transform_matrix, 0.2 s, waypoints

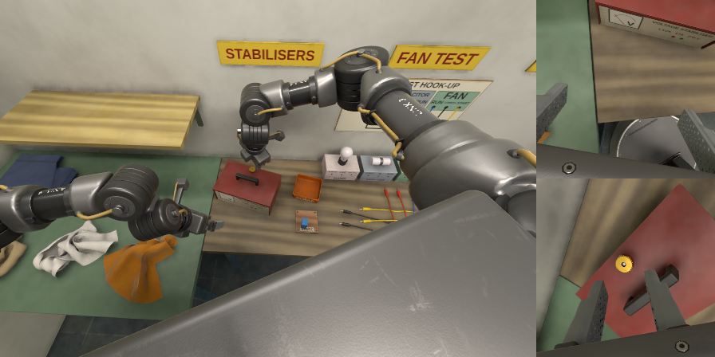R 575 -154 187, 27 -3 -96, -93 -27 -25, 38. L 419 65 202, 32 -27 -91, -65 -76 0, 110. Base. Head -22 57. Camera 116 -26 791, 51 -20 -83, -37 -93 0
right matrix: 0.247 -0.930 0.272 0.575 -0.964 -0.265 -0.030 -0.154 0.100 -0.255 -0.962 0.187; gripper: 0.038
left matrix: 0.687 -0.651 0.322 0.419 -0.591 -0.759 -0.275 0.065 0.423 -0.001 -0.906 0.202; gripper: 0.110
base: 0.000 0.000 0.000
head: -0.376 0.986

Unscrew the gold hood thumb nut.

right matrix: 0.248 -0.930 0.272 0.578 -0.964 -0.266 -0.030 -0.153 0.100 -0.255 -0.962 0.180
left matrix: 0.680 -0.659 0.321 0.420 -0.593 -0.752 -0.287 0.065 0.431 0.005 -0.902 0.202
head: -0.380 0.978
